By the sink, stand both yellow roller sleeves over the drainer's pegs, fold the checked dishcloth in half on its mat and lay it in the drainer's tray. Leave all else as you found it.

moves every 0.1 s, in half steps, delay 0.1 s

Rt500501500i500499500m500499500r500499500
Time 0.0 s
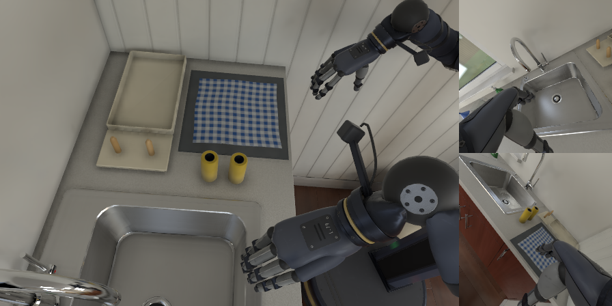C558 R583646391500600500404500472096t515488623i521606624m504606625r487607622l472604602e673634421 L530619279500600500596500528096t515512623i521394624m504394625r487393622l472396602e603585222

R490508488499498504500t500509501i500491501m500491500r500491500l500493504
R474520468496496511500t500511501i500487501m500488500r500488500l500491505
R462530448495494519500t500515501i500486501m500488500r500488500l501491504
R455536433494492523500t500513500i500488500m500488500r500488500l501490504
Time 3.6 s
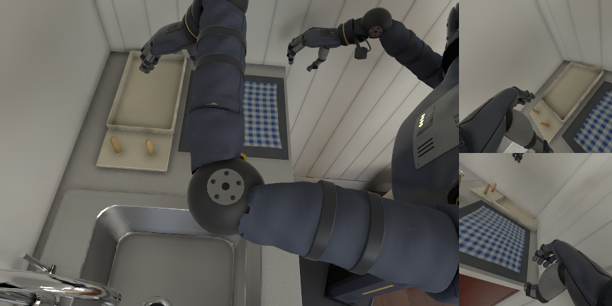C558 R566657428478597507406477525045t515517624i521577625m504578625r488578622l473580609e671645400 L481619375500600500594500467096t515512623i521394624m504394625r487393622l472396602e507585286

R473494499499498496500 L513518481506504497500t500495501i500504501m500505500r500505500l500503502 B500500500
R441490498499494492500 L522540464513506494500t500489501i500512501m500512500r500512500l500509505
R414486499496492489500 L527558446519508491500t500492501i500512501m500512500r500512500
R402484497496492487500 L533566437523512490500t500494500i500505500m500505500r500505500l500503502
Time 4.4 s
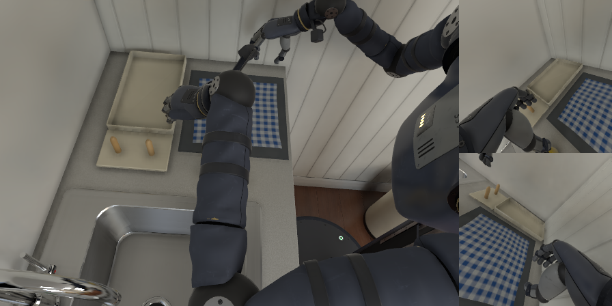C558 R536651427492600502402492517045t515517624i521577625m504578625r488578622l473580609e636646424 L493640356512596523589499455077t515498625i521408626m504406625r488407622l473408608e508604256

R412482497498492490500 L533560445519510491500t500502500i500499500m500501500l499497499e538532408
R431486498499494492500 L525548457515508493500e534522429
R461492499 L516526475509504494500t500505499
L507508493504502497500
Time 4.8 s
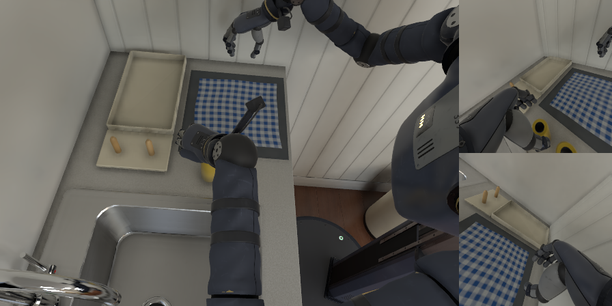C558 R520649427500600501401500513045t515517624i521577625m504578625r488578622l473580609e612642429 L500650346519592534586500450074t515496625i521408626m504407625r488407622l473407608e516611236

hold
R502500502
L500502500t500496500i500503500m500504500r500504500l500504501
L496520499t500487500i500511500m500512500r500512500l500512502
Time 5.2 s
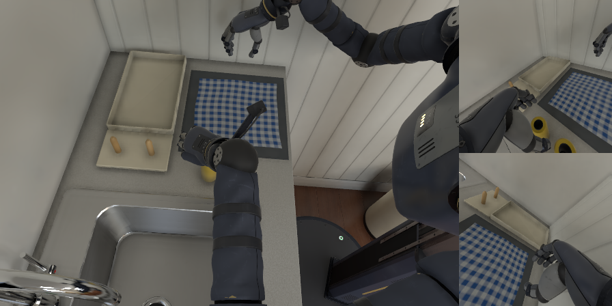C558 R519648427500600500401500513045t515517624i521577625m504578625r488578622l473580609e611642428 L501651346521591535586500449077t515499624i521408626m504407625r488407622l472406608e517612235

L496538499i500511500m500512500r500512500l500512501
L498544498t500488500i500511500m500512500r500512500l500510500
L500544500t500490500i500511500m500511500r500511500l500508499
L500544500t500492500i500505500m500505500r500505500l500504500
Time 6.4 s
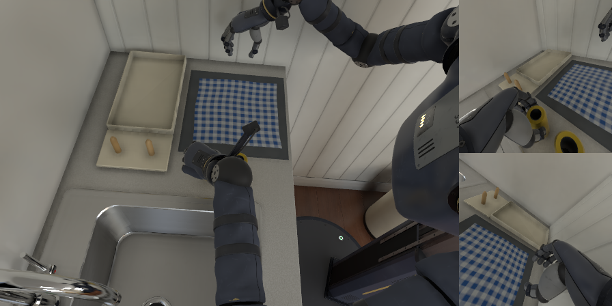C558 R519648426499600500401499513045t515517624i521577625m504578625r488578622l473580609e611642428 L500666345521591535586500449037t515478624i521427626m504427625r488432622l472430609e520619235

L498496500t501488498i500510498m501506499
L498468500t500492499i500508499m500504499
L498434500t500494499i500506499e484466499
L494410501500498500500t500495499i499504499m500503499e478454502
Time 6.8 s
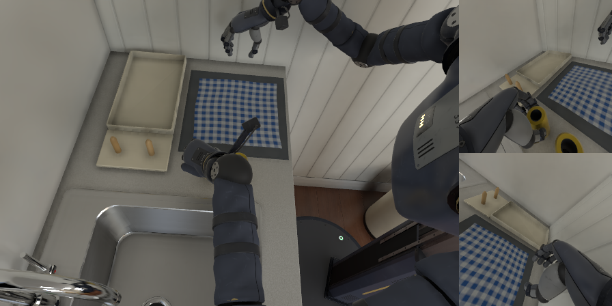C558 R519648426500600500401500513045t515517624i521577625m504578625r488578622l473580609e611642428 L500661345521591535586500449038t515480624i521428626m504428625r488434622l472432609e519617235

L485404505t500496499i499503499m500502499
L455422512500494500500t501497500i500502500m500501500
L424450520500488500500t501492499i500504500m500502500
L407478523500486498500t501488498i500506499m500503499
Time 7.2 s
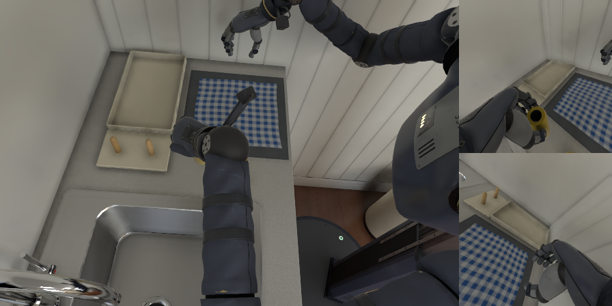C558 R519648426499600500401499513045t515517624i521577625m504578625r488578622l473580609e611642428 L495645347520591536587500451039t515481624i521428625m504428625r488434622l472432609e515609236

L399494524500486500500t501487498
L396500523500484502500t500489498i500507498m501505499r500501500l500501500e482490548
L398502522500484502500t500491499i500507499e483488552
L398502522500484502500t500492499i500506499m500504500e484490558
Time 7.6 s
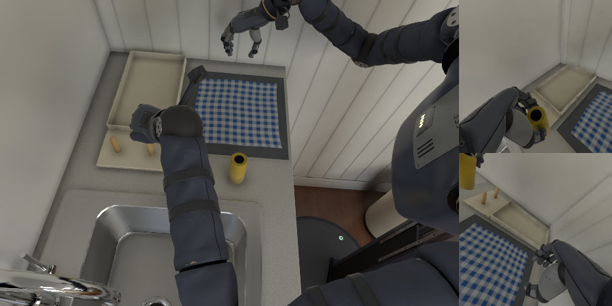C558 R519648427500600500401499513045t515517624i521577625m504578625r488578622l473580609e611642428 L471642352516591538593500462038t515480624i521428625m504428625r488434622l472432609e511606246

L399502524500484500500i499506499m500504499
L397502525500484500500t501493499i499505499m500503499
L399502524500484502500t501494499i499504499
L412502520498486502500t500495500i500503500
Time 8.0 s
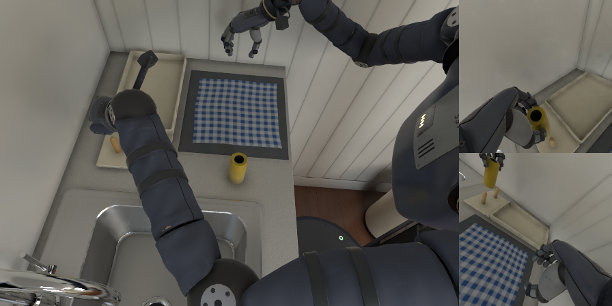C558 R519648426500600500401499513045t515517624i521577625m504578625r488578622l473580609e611642428 L451642357513591539596499471038t515481624i521428625m504428626r488435622l472433609e507604260

L431502514500488502500m500502500
L463500509t500494499
L488500502
Lt500496499
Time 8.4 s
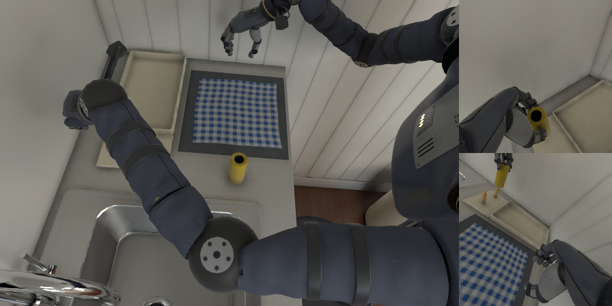C558 R519648427500600500401499513045t515517624i521577625m504578625r488578622l473580609e611642428 L436642361510591540598499479039t515481625i521428626m504428626r488435622l472433609e507602273

L500500498498498502500
Lt500497500
Lt500497500
L502502500t500497500i500502499
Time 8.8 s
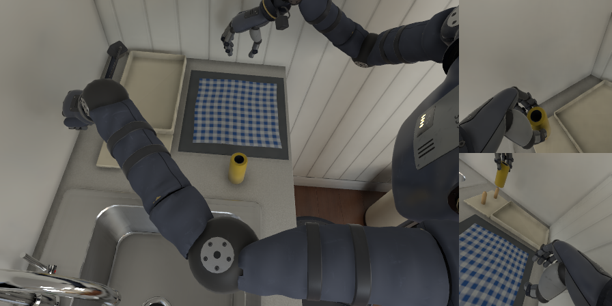C558 R519648426500600500401499513045t515517624i521577625m504578625r488578622l473580609e611642428 L436642360508592539598500480039t515482625i521428626m504428626r488435622l472433609e507602273

L500514500498500502500
L498528498496500503500
L498536498
L500540500t501494499i500503500
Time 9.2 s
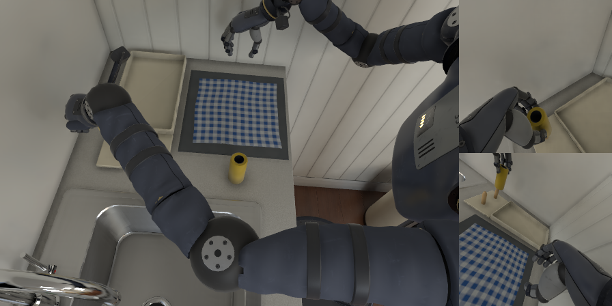C558 R519648426499600500401499513045t515517624i521577625m504578625r488578622l473580609e611642428 L436645360507592538598501480040t515482625i521428625m504429626r488435622l472433609e507603274

L500554500e505516507
L500568500
L500560500500500500500
L502544500t500496499
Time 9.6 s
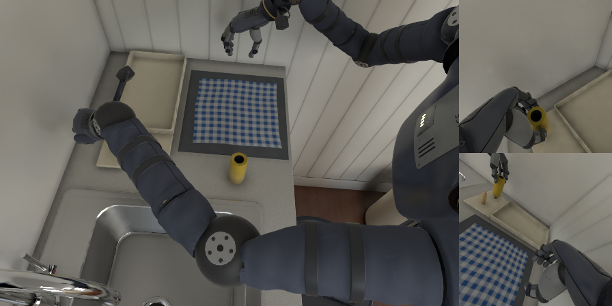C558 R519648427499600500401499513045t515517624i521577625m504578625r488578622l473580609e611642428 L436657360507592538598501480039t515482624i521428626m504428626r488435622l472433609e509607275

L500520500t500496500
L500506500
Lt500493499m500502499
Lt499494499
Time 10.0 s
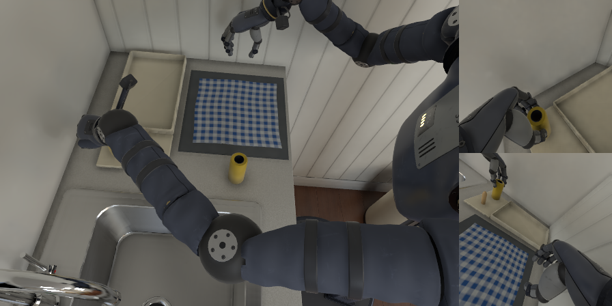C558 R519648427499600500401499513045t515517624i521577625m504578625r488578622l473580609e611642428 L436663360507592538598501480039t516482625i521428626m504429626r488435622l472433609e510610277

Lt499496500i500502500
Lt500499500i500501500m500501500
L500500500t500501500i500499500m500499500r500499500l500499500
Lt500502500i500498500m500497500r500497500l500497500
L500498500t500504500i500496500m500496500r500496500l500496500
Lt500505500i500495500m500495500r500495500l500495500
L500490500t500510500i500488500m500488500r500486500l500482500
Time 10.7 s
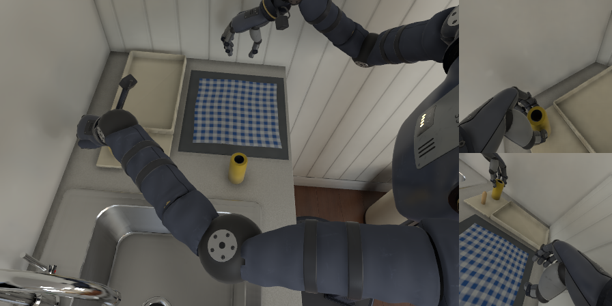C558 R519648427500600500401499513045t515517624i521577625m504578625r488578622l473580609e611642428 L436663360507592538598500480044t516484625i522426626m504426625r488432622l472430609e510610277

L500464500t500515500i500483500m500483500r500478500l500480499
L504436499t499511500l501485498
L517424495i499493499r500488500l501494499
L535428492
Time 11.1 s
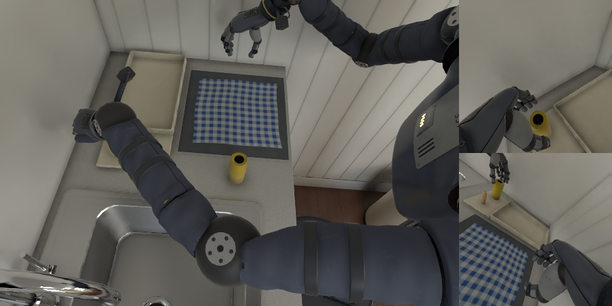C558 R519648427500600500401500513045t515517624i521577625m504578625r488578622l473580609e611642428 L436656361507592538598501480074t515498625i522409626m504410626r488412622l472410609e509607275

L567456486500498500500r500498500l500499500e493486438
L592486481l500498499
L606506479500498498500t500499500
L608510481502496498500
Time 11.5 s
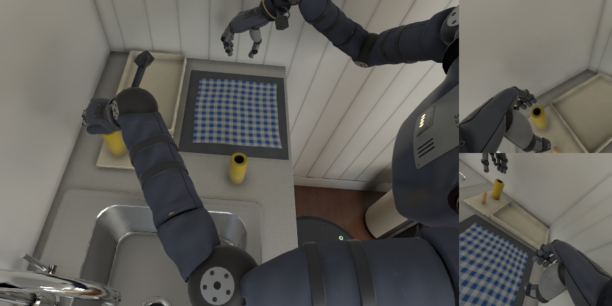C558 R519648427500600500401500513045t515517624i521577625m504578625r488578622l473580609e611642428 L449646358506592538598501481077t515499625i521408625m504408625r488407622l473408608e507605262

L608510481
L610508480500498498500e513516457
L608508481500498498500e512512465
L608510481500498498500e513516471
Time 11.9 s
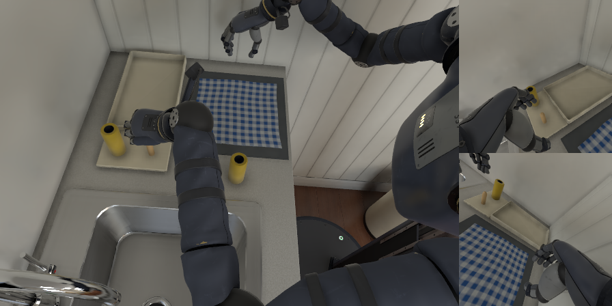C558 R519648427500600500401500513045t515517624i521577625m504578625r488578622l473580609e611642428 L473647353505592539599501484076t515499625i521408625m504408625r488407622l473406607e510609251

L608508481500498498500e513518479
L608510481499498496500e512522486
L608510481500498498500e513524492
L606510481500498498500e512526500
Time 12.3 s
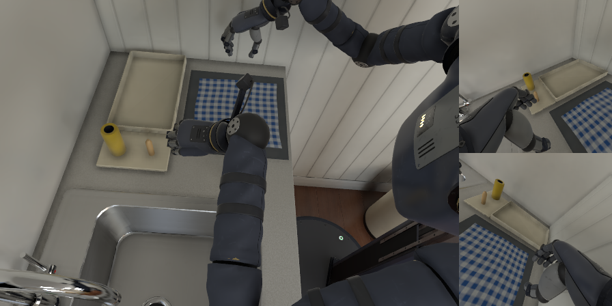C558 R519648426500600500401500513045t515517624i521577625m504578625r488578622l473580609e611642428 L493648350504592539599501486076t515499625i521408625m504408625r488407622l473406607e513613246

L596516483500498498500e511526504
L581520485500498498500
L548514493
L516506499
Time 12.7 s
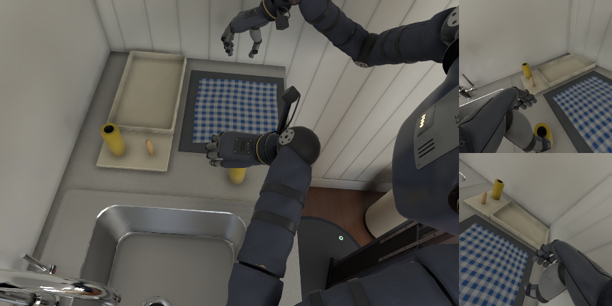C558 R519648426500600500401500513045t515517624i521577625m504578625r488578622l473580609e611642428 L516651345504592540599501488076t515499625i521408625m504408625r488407622l473406607e516619246

hold
hold
L500520500t500497500i500505500m500504500r500503500l500509502
L500538500t500489500i500513500m500512500r500511500l500518502
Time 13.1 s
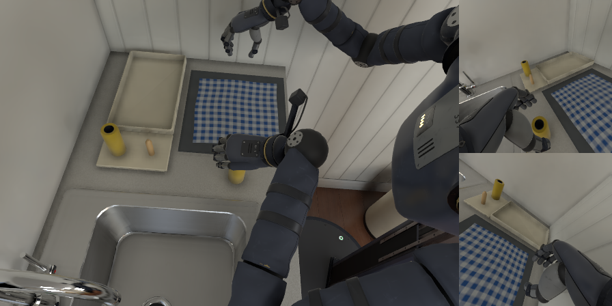C558 R519648427500600500401499513045t515517624i521577625m504578625r488578622l473580609e611642428 L518652345505592540599500488076t515499625i521408625m504408625r488407622l473406607e516620246

L500546498i500513500m500512500r500511500
L500542498t500490500i500512500m500512500r500511500l500510500
L500542500t500491500m500511500r500511500e509512496
L500538500t500491500i500505500m500505500r500505500e506508497
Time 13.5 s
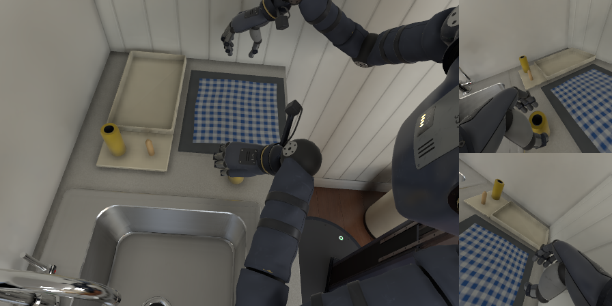C558 R519648426500600500401499513045t515517624i521577625m504578625r488578622l473580609e611642428 L518661345505592540599500488053t515488625i521421625m504420626r488419622l473424609e519624245

L500524500t500501500i500501500r500506500e506506497
Lt501493498i500506499m500503499r500507500l500505500
Lt502479495i500514498m500509498r500504500l500501500
Lt503466490i500519496m501511497r500500499
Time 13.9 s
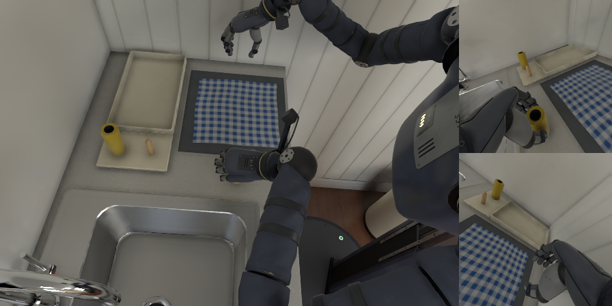C558 R519648427499600500401499513045t515517624i521577625m504578625r488578622l473580609e611642428 L518666345505592540599500488042t515483624i521426625m504426625r488428622l472426609e520625244

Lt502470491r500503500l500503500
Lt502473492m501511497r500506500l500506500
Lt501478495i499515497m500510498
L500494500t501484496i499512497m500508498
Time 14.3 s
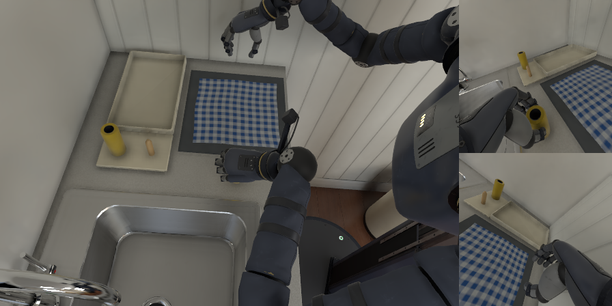C558 R519648427500600500401500513045t515517624i521577625m504578625r488578622l473580609e611642428 L518666345505592540599500488037t515479624i521428625m504428625r488432622l472430609e520625244

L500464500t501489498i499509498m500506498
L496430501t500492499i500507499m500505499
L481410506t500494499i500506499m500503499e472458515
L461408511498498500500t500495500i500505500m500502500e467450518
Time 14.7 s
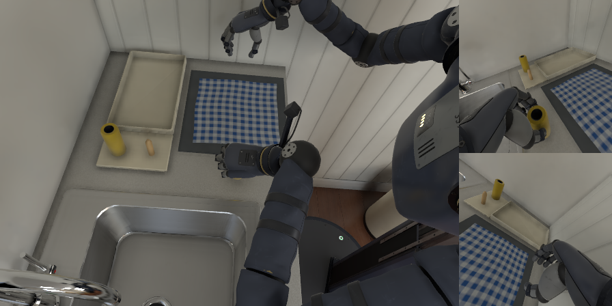C558 R519648426500600500401499513045t515517624i521577625m504578625r488578622l473580609e611642428 L518658345505592540599500488037t515480624i521428625m504429625r488435622l472433609e518623245

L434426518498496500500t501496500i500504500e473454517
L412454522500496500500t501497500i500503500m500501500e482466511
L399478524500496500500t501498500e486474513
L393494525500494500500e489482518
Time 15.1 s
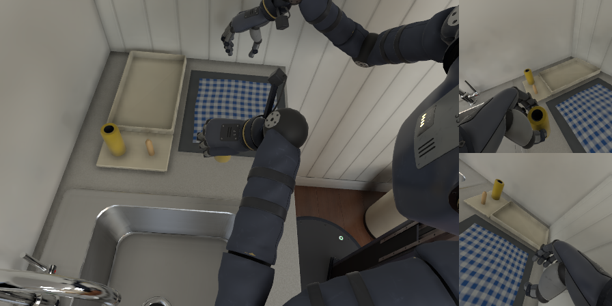C558 R519648427499600500401499513045t515517624i521577625m504578625r488578622l473580609e611642428 L505643348504592539600500491039t515482625i521428626m504429626r488435622l472433609e513613248

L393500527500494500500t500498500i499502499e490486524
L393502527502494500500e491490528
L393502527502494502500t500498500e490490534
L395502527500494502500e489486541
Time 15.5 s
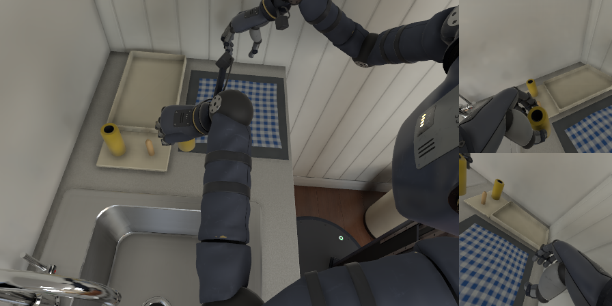C558 R519648426499600500401499513045t515517624i521577625m504578625r488578622l473580609e611642428 L484642354503592539600499494039t515483625i521428626m504429626r488435622l472433609e510610254

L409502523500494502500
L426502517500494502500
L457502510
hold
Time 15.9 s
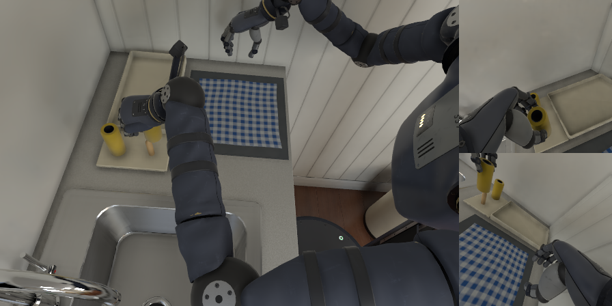C558 R519648427500600500401499513045t515517624i521577625m504578625r488578622l473580609e611642428 L461643359501592539600499498040t515483625i521429625m504430626r488435622l472433609e508607262

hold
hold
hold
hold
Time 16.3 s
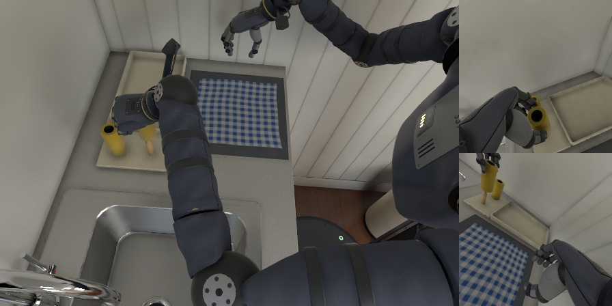C558 R519648426499600500401499513045t515517624i521577625m504578625r488578622l473580609e611642428 L459643360501592539600500499040t515483625i521429625m504430626r488435622l472433609e508607263

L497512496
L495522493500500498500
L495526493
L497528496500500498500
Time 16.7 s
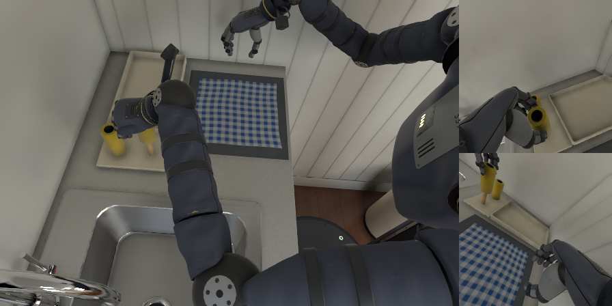C558 R519648427500600500401499513045t515517624i521577625m504578625r488578622l473580609e611642428 L459646359501592539600499499040t515483625i521429625m504430626r488435622l472433609e509608263

L500536498
L500542502
L500552500
L500558500e509520503
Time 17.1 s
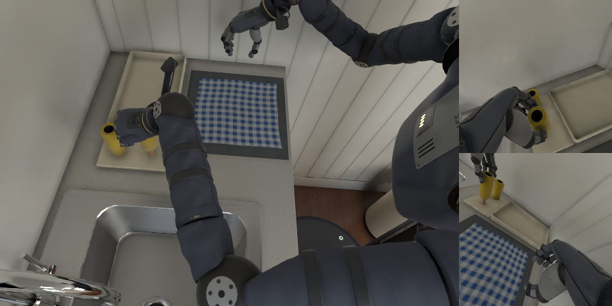C558 R519648427500600500401499513045t515517624i521577625m504578625r488578622l473580609e611642428 L458653359502592539600498499040t515483625i521429625m504430626r488435622l472433609e510612263

L502548500
L502532500
L500516500
hold
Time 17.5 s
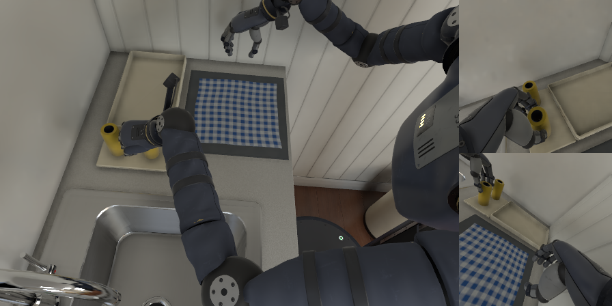C558 R519648426500600500401499513045t515517624i521577625m504578625r488578622l473580609e611642428 L459663359502592539600498499040t515483625i521429625m504430625r488435622l472433609e511616263

Lt499498499
Li501501500
Lt499497499
Lt500493500i500502500m500501500
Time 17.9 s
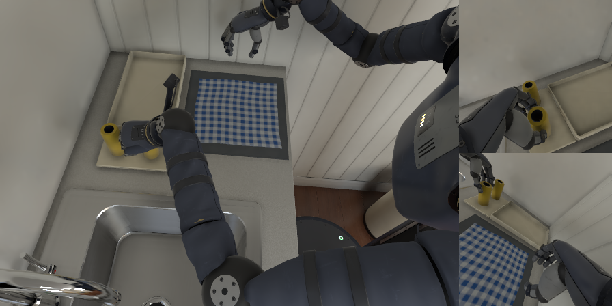C558 R519648427500600500401499513045t515517624i521577625m504578625r488578622l473580609e611642428 L458663359502592539600498499040t515483624i521429625m504430625r488435622l472433609e512616263

R498502500 Lt500497500i500501500
R492508501500498500500 Lt500501500i499500500m500501500
R486514501 L500498500t500503500i500499500m500499500r500498500l500498500
R484518501 Lt500504500i500497500m500497500r500497500l500497500
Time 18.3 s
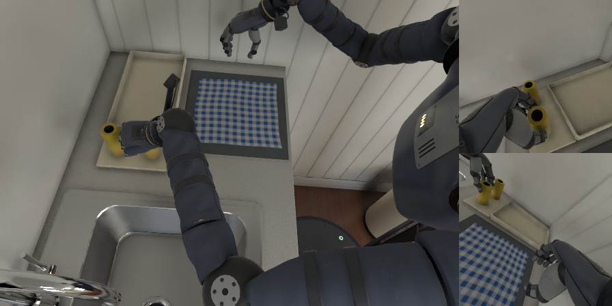C558 R518650427499600500401499512045t515517624i521577625m504578625r488578622l473580609e611642428 L459663359502592539600498499040t515484624i521428626m504430626r488435622l472433609e512616263

R482520501 Lt500504500i500496500m500495500r500495500l500495500
R480522502500498500500 L500498500t500507500i500491500m500489500r500489500l500488500
R478526502 L500480500t500503500r500489500l500485500
R476528502500498500500 L500450500r500488500
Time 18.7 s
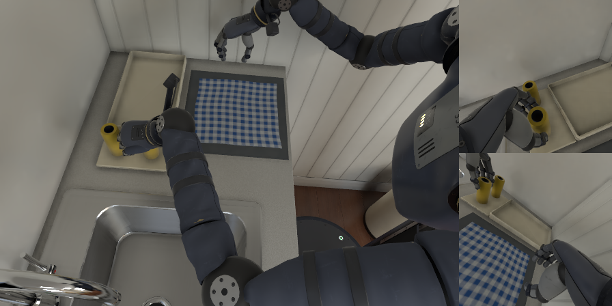C558 R514654427500600500401500511045t515517624i521577625m504578625r488578622l473580609e609642427 L459663359502592539600498499053t515489625i521421626m504422626r488427622l472424610e512616263

R476528502 L507430505496504501500i500498500
R476526502 L516426511490508502500t500499500e483458509
R476526502500498500500 L528444519485516505500
R476528502 L539476527481522506500
